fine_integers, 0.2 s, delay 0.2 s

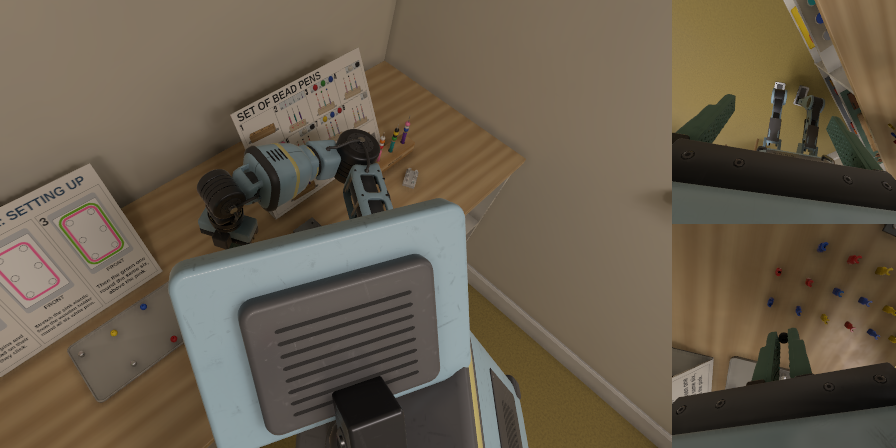R 404 -408 882, 1 0 -100, -97 23 -1, 11. L 340 135 1044, 0 0 -100, 0 -100 0, 110. Base. Camera 217 66 1741, -4 -55 -83, -100 -5 8
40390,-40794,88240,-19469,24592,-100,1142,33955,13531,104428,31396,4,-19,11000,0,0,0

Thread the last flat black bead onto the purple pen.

33344,-48293,89631,-19480,24617,-59,19,33952,13537,104428,31404,4,-15,11000,-1,0,0
